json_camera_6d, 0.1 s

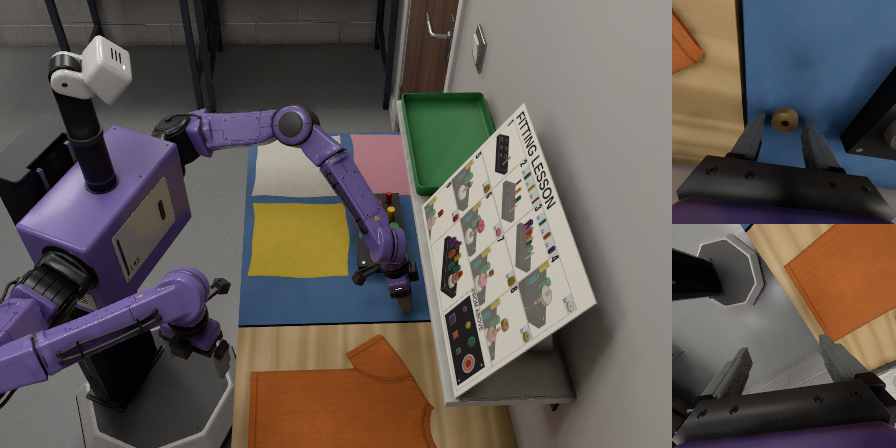R -255 251 1258, -2 66 75, 92 30 -23, 94. L 168 176 1638, 26 62 74, -4 -75 66, 52. Base. Camera 1367, 2 -66 -75
{"right": {"position": [-0.255, 0.251, 1.258], "rotation": [0.381, -0.690, 0.615, 0.924, 0.302, -0.233], "gripper": 0.094}, "left": {"position": [0.168, 0.176, 1.638], "rotation": [-0.964, 0.203, 0.172, -0.042, -0.754, 0.655], "gripper": 0.052}, "base": [0.000, 0.000, 0.000]}

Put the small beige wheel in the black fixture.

{"right": {"position": [-0.255, 0.251, 1.259], "rotation": [0.381, -0.690, 0.615, 0.924, 0.302, -0.233], "gripper": 0.094}, "left": {"position": [0.168, 0.178, 1.642], "rotation": [-0.963, 0.205, 0.173, -0.042, -0.753, 0.657], "gripper": 0.052}, "base": [0.000, 0.000, 0.000]}
